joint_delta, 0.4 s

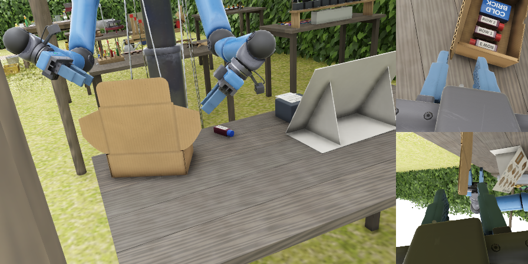R joints 8 25 94 59 -103 101, 593 -97 319, 16 82 -55, -97 4 -22, 40. L joints 21 30 73 48 -109 -92, 592 246 214, 8 -72 -69, -100 -10 -1, 36. Torso joints 768. Base. Camera 1539 328 536, -91 -11 -39, -8 99 -11

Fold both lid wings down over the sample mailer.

R485496489496517500500 L501497505500501498500 B500500500
